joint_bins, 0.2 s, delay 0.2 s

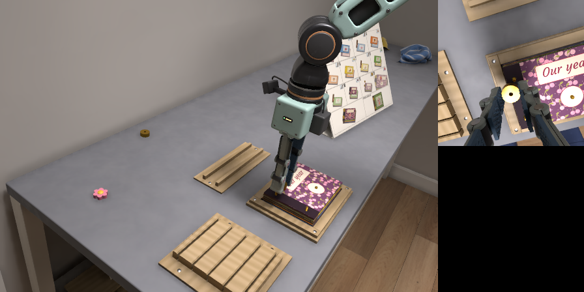R joints 35 28 43 121 -29 41 -152, 436 12 83, 0 0 -100, -1 -100 0, 23. Torso joints 326. Camera 223 599 519, 45 -72 -53, -80 -59 11

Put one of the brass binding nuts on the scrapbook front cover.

129 128 128 128 128 128 126 0 128
